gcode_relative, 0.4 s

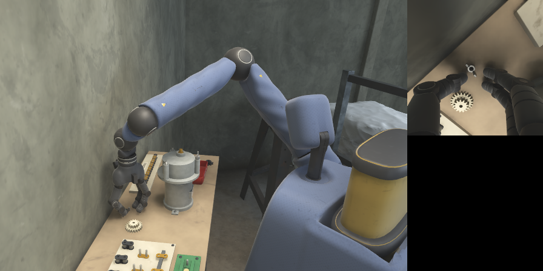R 534 327 27, 0 0 -100, -5 -100 0, 30, tips 0 -27 176, 15 25 178, -15 25 178. Base. Camera -308 811 695, 66 -65 -38, -69 -72 4

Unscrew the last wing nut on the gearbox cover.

G91 G1 X-1.0 Y-2.1 Z59.3 A0.0 B0.0 C0.0 S34.3
M100 (thumb) 0.0 -1.1 -1.0
M100 (index) 0.0 0.7 0.0
M100 (middle) 0.0 1.9 -0.5
